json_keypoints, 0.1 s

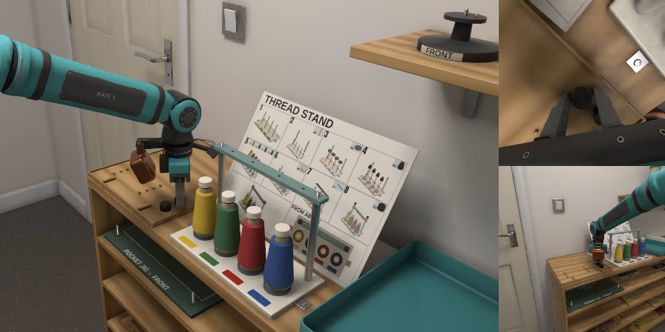R 592 -184 24, 0 0 -100, -77 -64 0, 36. Camera -221 -841 648, 77 44 -46, 52 -86 4
{"arm": {"points": [591.9, -183.2, 144.2, 613.2, -165.5, 24.1, 570.3, -201.6, 24.3]}}

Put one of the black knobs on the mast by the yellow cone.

{"arm": {"points": [591.9, -183.2, 144.4, 603.9, -173.4, 24.3, 579.6, -193.8, 24.4]}}
